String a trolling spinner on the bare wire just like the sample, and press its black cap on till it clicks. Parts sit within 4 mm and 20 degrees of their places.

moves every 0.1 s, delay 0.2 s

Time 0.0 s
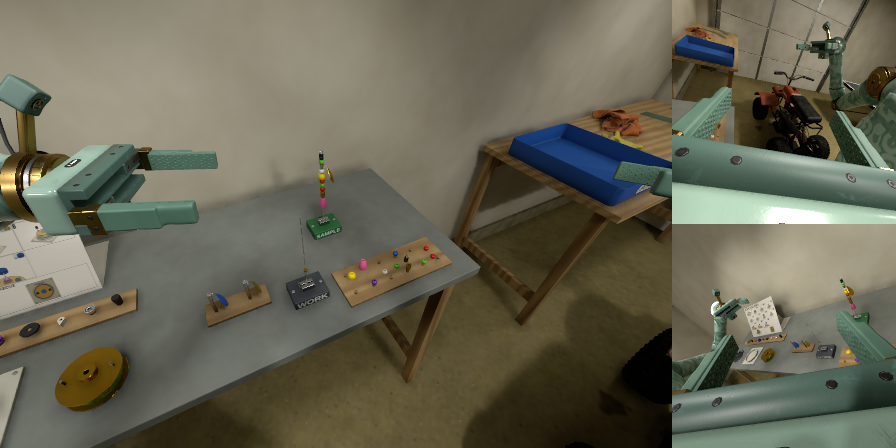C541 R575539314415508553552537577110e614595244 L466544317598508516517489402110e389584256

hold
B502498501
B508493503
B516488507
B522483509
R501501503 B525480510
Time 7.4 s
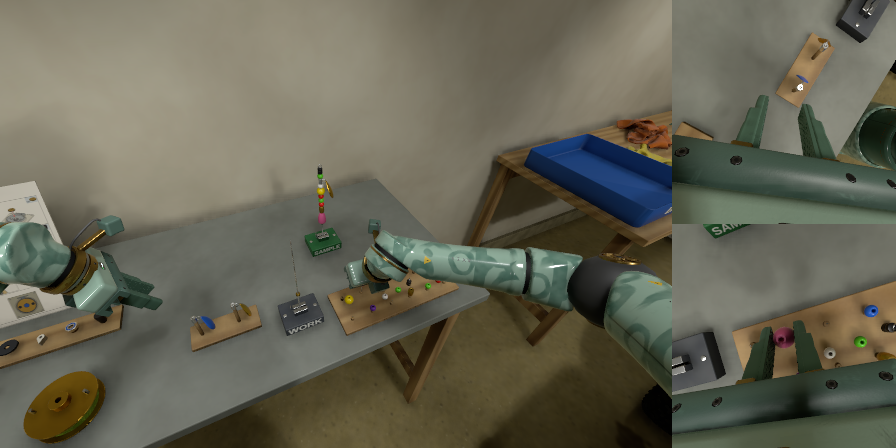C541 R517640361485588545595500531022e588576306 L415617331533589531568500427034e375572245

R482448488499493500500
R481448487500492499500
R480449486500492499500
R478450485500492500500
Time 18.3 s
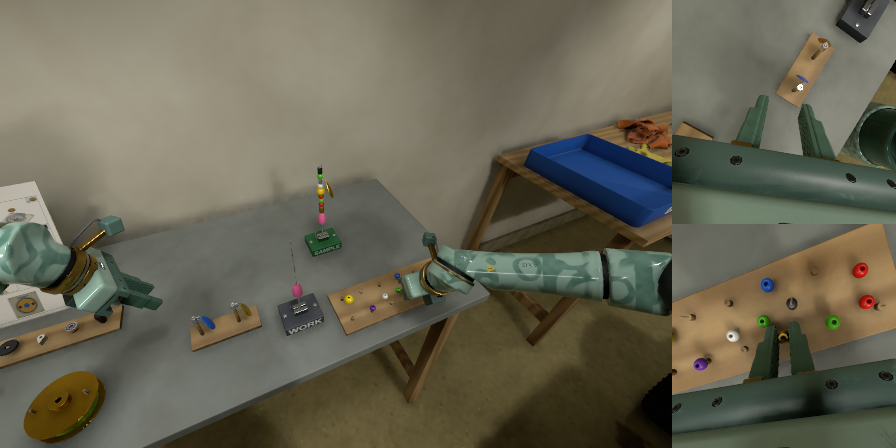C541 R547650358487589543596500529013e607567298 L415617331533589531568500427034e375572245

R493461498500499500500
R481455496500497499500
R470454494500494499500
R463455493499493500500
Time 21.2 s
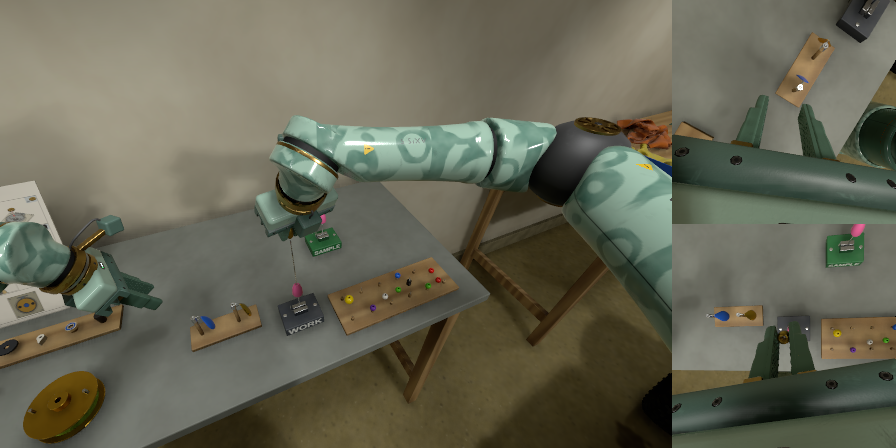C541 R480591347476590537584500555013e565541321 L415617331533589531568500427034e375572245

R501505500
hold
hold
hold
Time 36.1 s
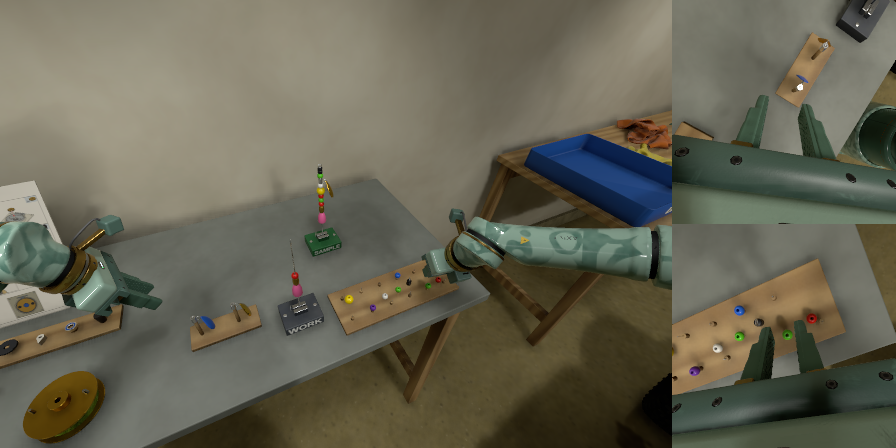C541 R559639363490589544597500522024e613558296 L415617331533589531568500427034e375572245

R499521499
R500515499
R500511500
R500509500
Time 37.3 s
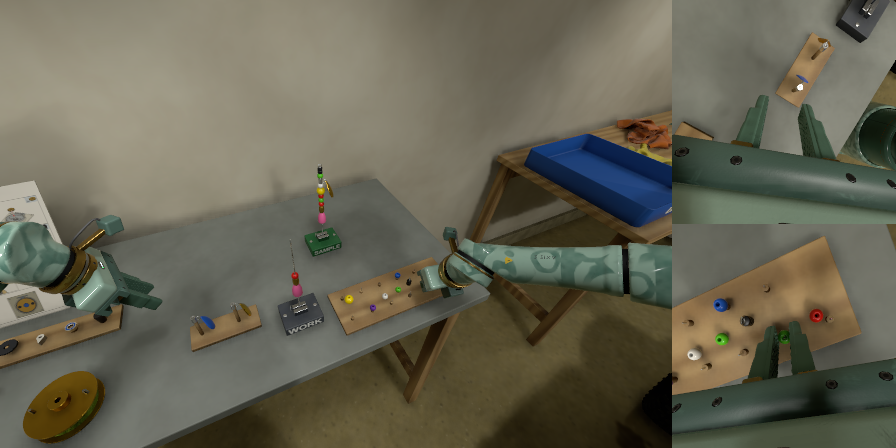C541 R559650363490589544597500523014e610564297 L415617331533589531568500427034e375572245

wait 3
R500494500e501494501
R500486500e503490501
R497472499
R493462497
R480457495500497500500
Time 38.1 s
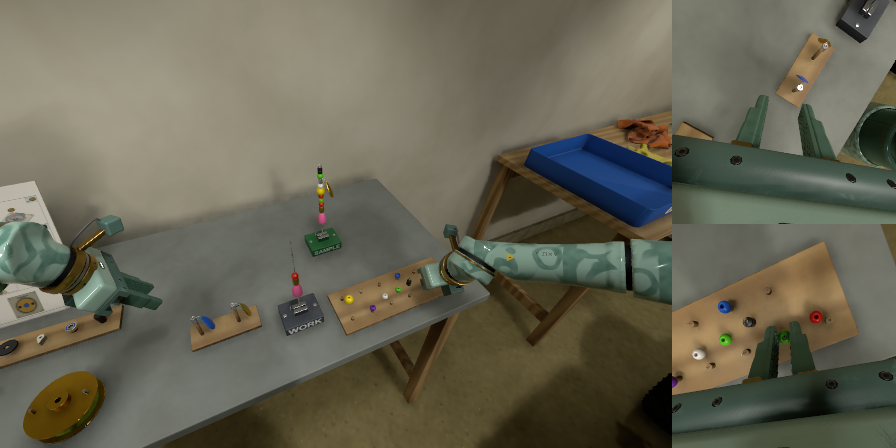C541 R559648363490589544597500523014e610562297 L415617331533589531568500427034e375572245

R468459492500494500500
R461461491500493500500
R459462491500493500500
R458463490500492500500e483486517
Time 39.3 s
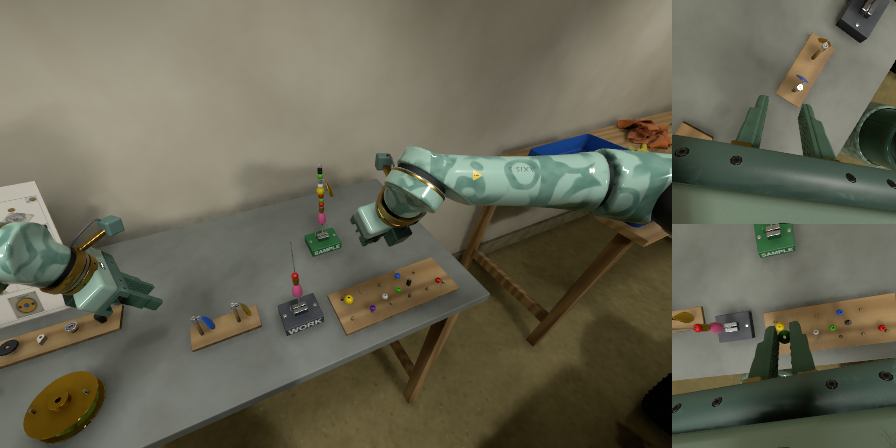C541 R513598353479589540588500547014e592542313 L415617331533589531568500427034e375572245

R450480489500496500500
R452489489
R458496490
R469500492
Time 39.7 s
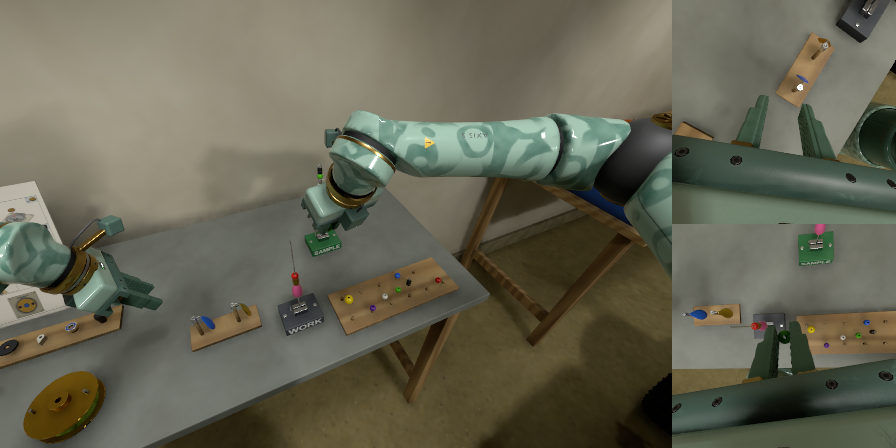C541 R494589350476589538584500554014e579538318 L415617331533589531568500427034e375572245

R481502495
R492502498
hold
hold
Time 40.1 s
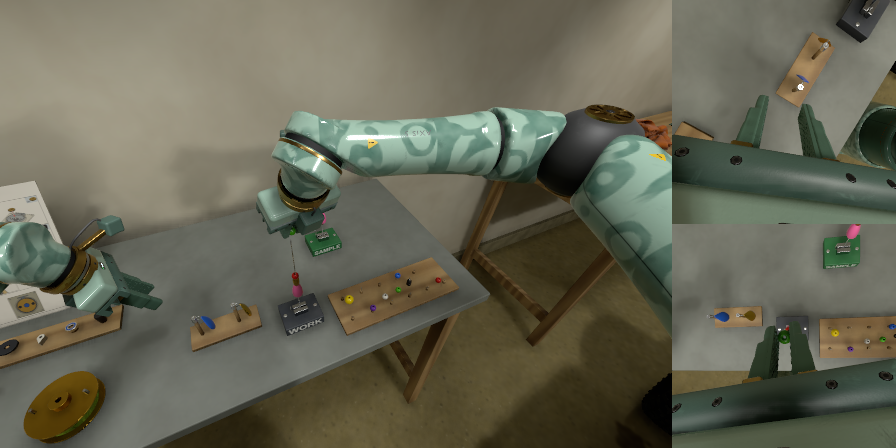C541 R481589347476589538584500554014e566537321 L415617331533589531568500427034e375572245

hold
R500502499
R500504499
R501505499
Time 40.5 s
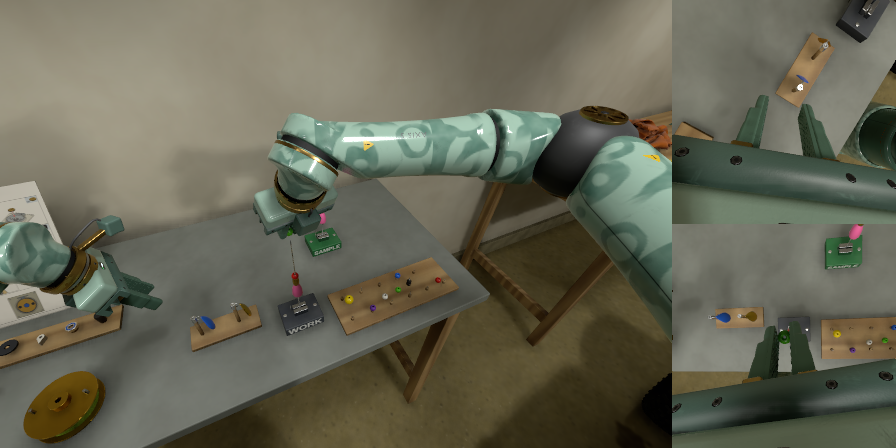C541 R480589347476589538584500554014e565537321 L415617331533589531568500427034e375572245

R501505500
R500506500
R500506500
R500505499
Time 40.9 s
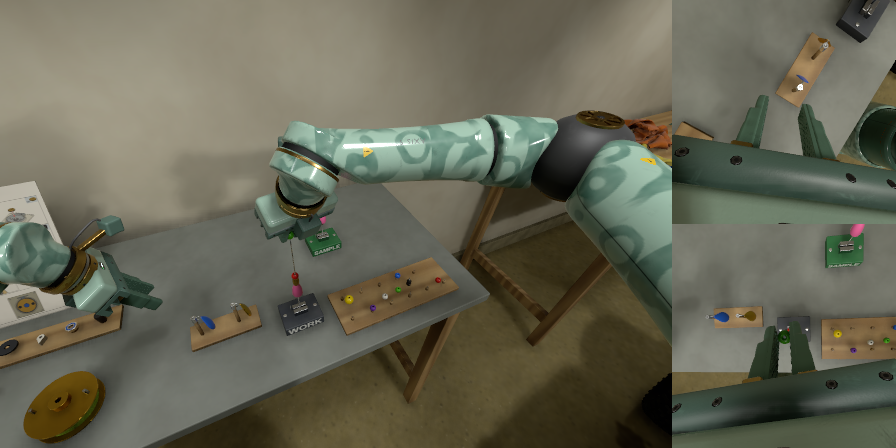C541 R480591347476589538584500554014e565539321 L415617331533589531568500427034e375572245

R500504499
hold
hold
R501500500
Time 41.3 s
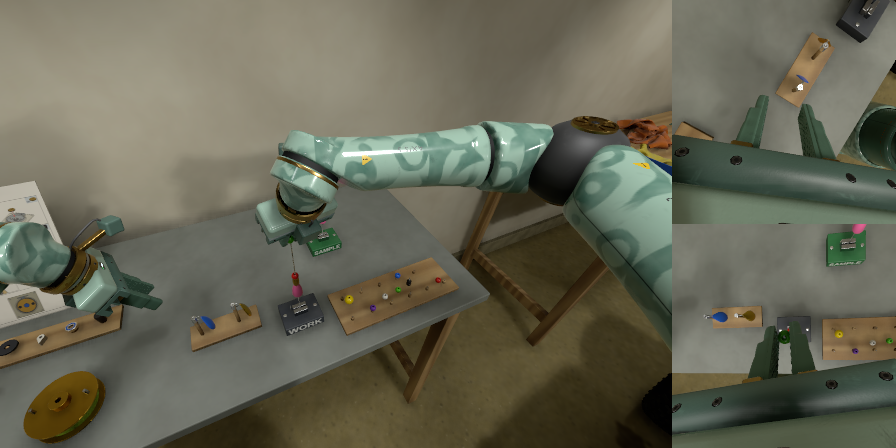C541 R480593346476589538584500554014e565540321 L415617331533589531568500427034e375572245

hold
hold
hold
R500505499
R500512499
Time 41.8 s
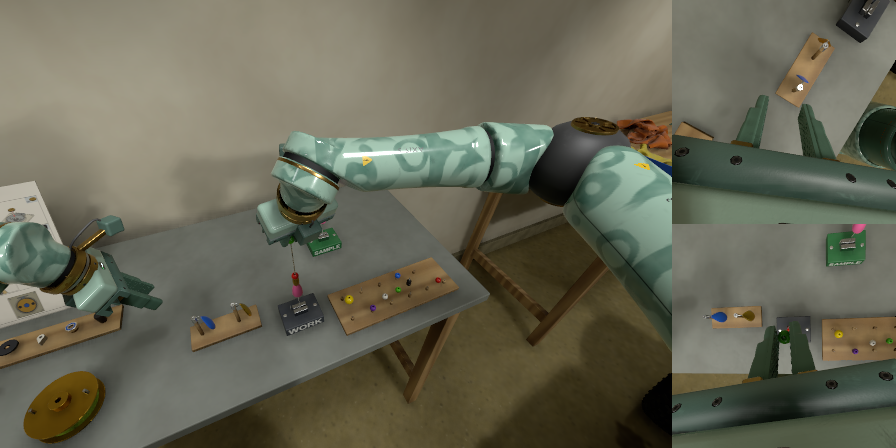C541 R480594346476589538584500554014e565540321 L415617331533589531568500427034e375572245

R500523500
R500531500
R500536500
R500535500
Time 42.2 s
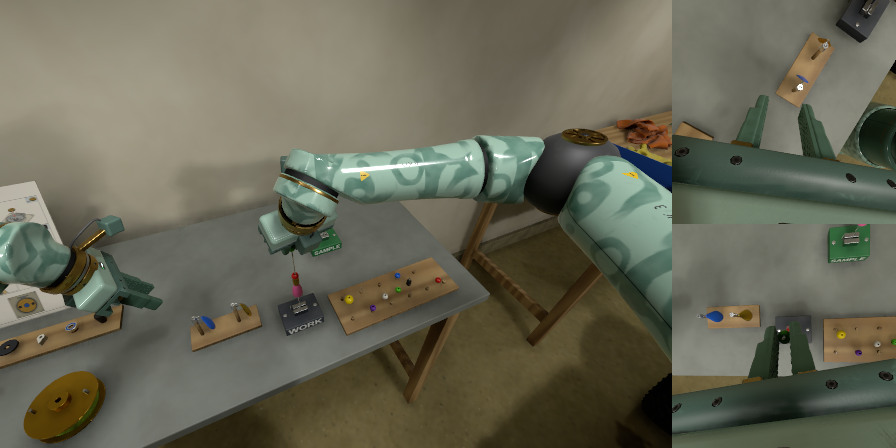C541 R480603346476589538584500554014e565546321 L415617331533589531568500427034e375572245

R500527500
R500517499500500501513
R500508499
R501503499500500500500
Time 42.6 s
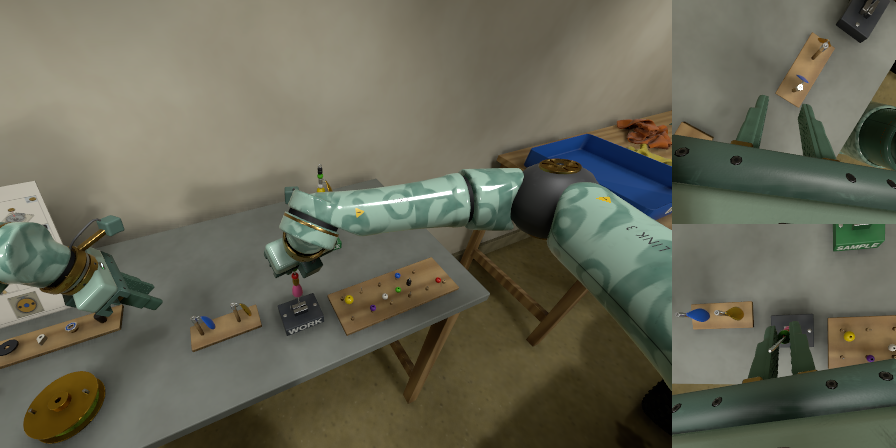C541 R480614346475589538584500554015e564553320 L415617331533589531568500427034e375572245

hold
hold
R500499500
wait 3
R504499494e502495501
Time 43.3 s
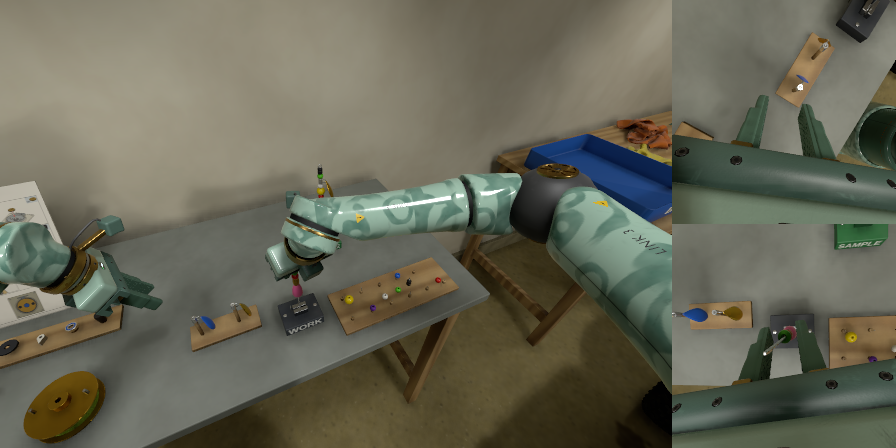C541 R480615347475589538584500554027e564553320 L415617331533589531568500427034e375572245

R509500487500500500497
R521502480500499500500
R532503478500498500500
R544508488500495500500
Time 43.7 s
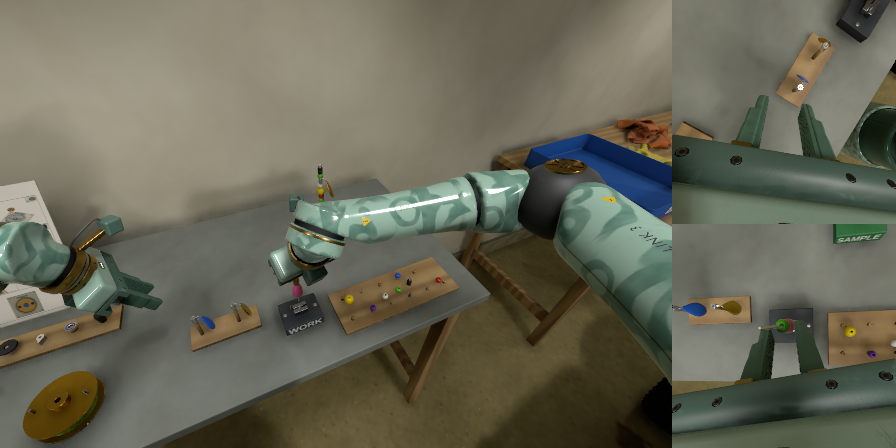C541 R484615342475589538584500555024e569552320 L415617331533589531568500427034e375572245

R550513503500491500500
R552515515500488500500
R551515521500488500500
R551515522500489500500
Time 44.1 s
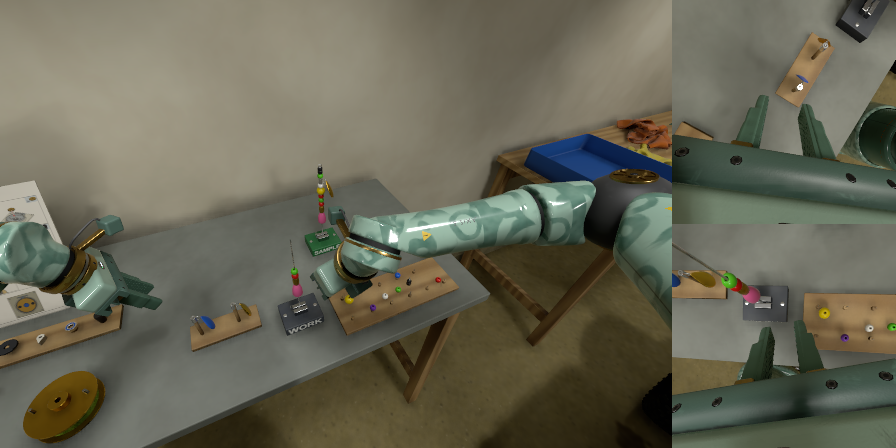C541 R504620341471589535577500564024e589553314 L415617331533589531568500427034e375572245

R550515522500490500500e536496479
R551515523500489500500e531494480
R551515523501489500500e525496482
R551515522501489500500
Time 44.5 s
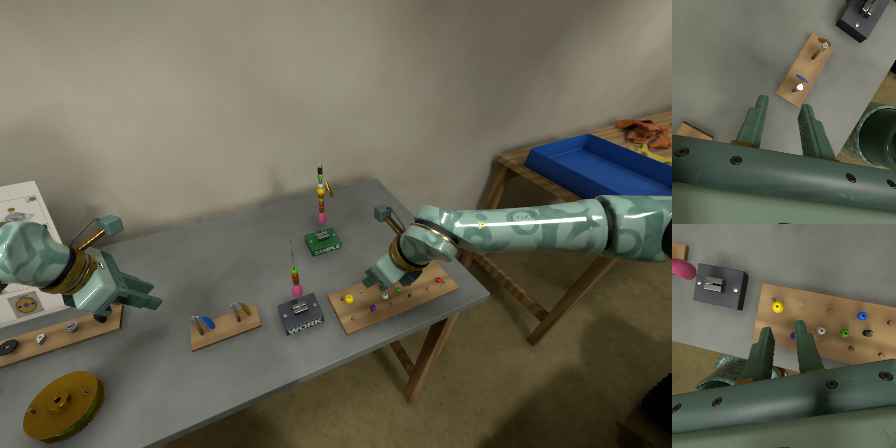C541 R525627350465589530565500576024e605552305 L415617331533589531568500427034e375572245

R550514522500489500500
R550514522500489500500
R549515521501489500500
R547514520501490500500
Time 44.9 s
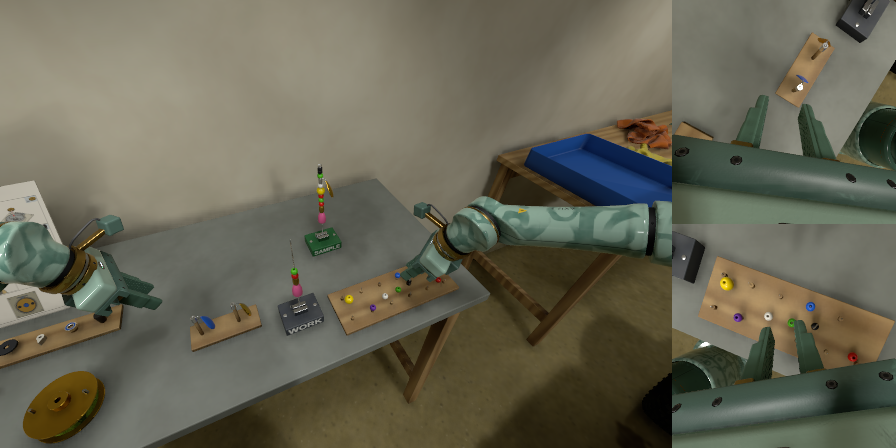C541 R544632359461589525554500584024e611552300 L415617331533589531568500427034e375572245

R540512517500491500500
R529508513500493500500
R517505508501495500500
R508503504
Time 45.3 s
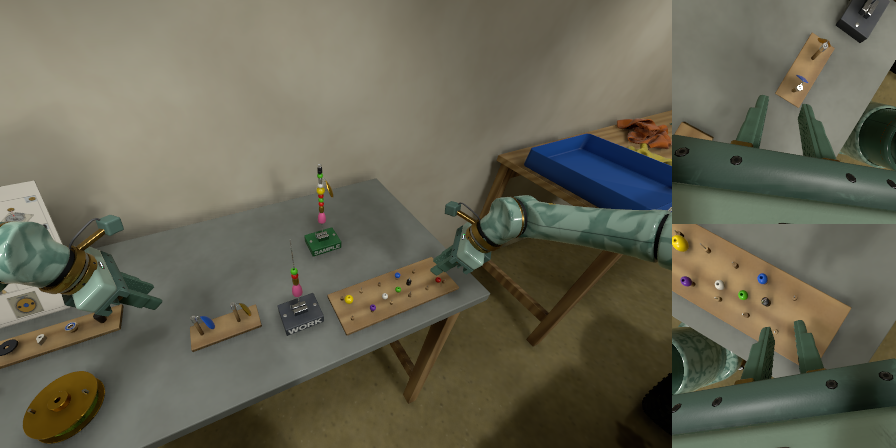C541 R564638367457589519542501591024e612556297 L415617331533589531568500427034e375572245

R503501501
hold
R500499499
R500500499
R500504499
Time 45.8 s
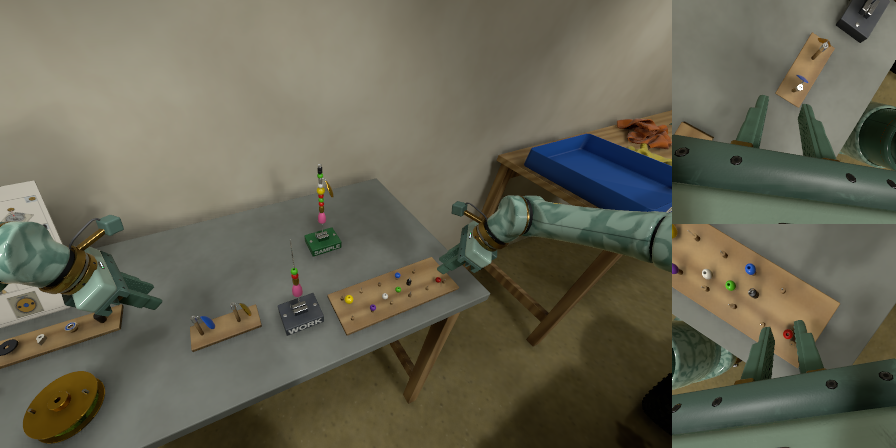C541 R566639368457588519540500592024e612557298 L415617331533589531568500427034e375572245

R500510499
R500518500
R500523500
R499522499
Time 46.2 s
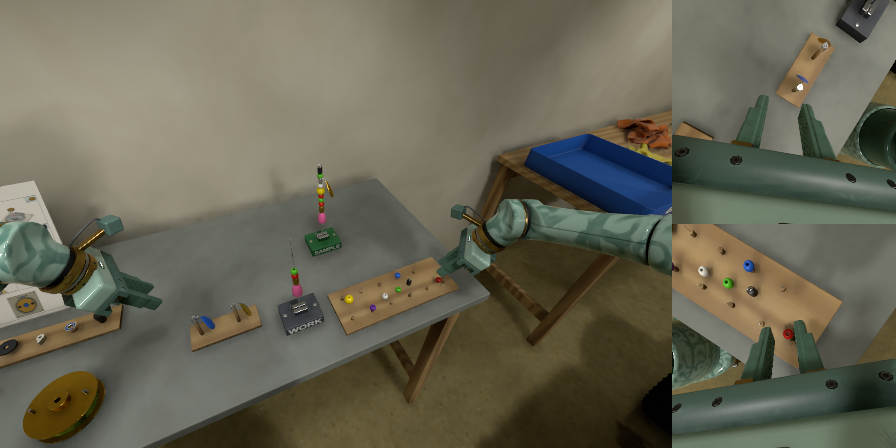C541 R567642368457589519540500592024e611558298 L415617331533589531568500427034e375572245

R500516499
R500511500
R500508500
hold
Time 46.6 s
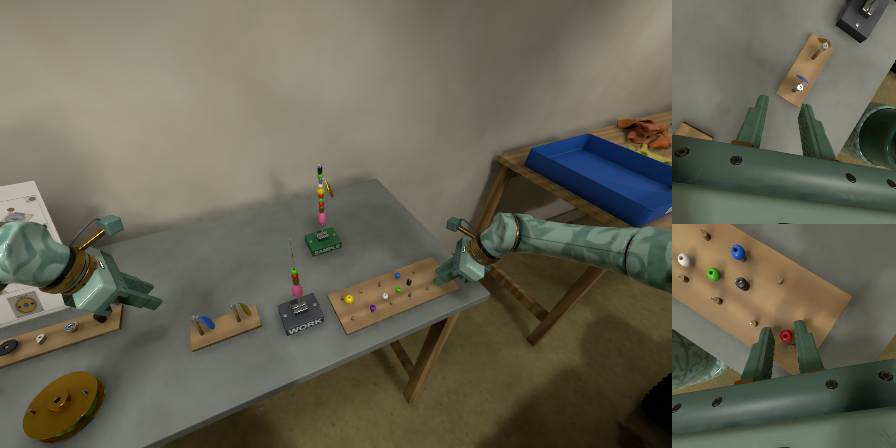C541 R566651368457589518539500592024e608563299 L415617331533589531568500427034e375572245

R500501499
hold
R500500499500500500486
R500500500
hold
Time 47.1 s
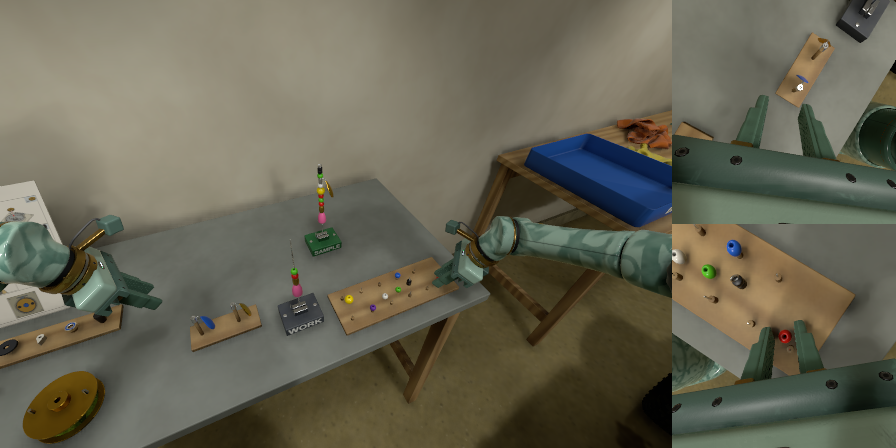C541 R566652367457589519539500592024e607564299 L415617331533589531568500427034e375572245

hold
hold
R500500499500500500495
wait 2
R500494500
R500486500
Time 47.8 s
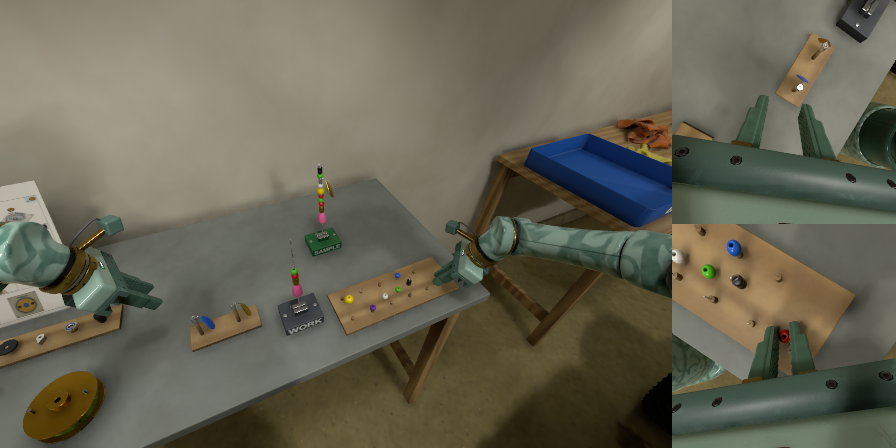C541 R566652368457588519539500592014e607564299 L415617331533589531568500427034e375572245

R498472499
R493462497500501500500
R481459494500504500500
R468461491499508500500e507476499
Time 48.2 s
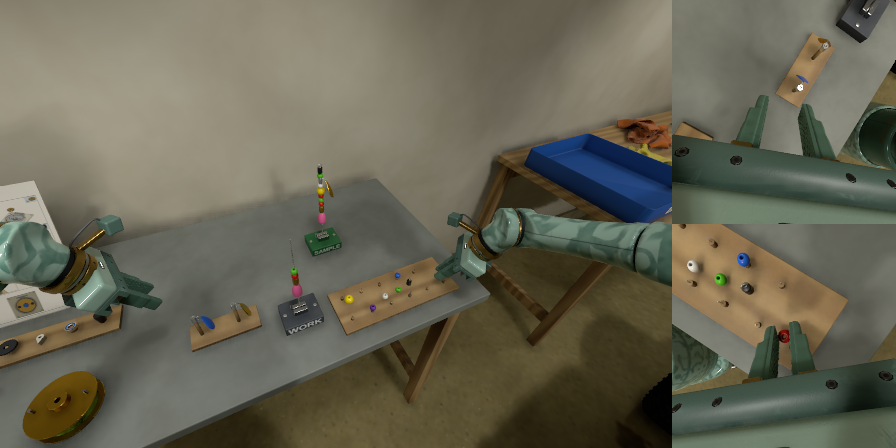C541 R565642367458588519540500592014e611558298 L415617331533589531568500427034e375572245

R461463490499510500500e502478503
R458465490500511500500e499482504
R459466489500510501500e496486506
R459465489500510501500e492486509
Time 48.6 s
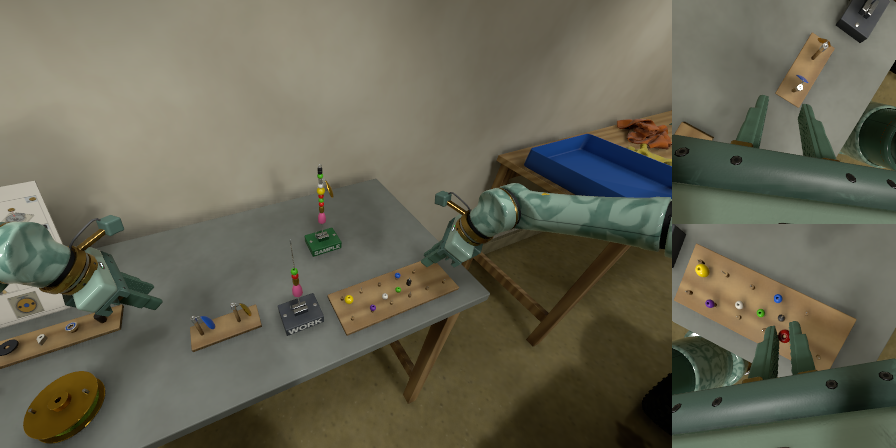C541 R550626364461589525552499585014e613549298 L415617331533589531568500427034e375572245

R458466488499511500500e487486513
R458466488499511500500
R458467489499510500500
R458467489500510500500
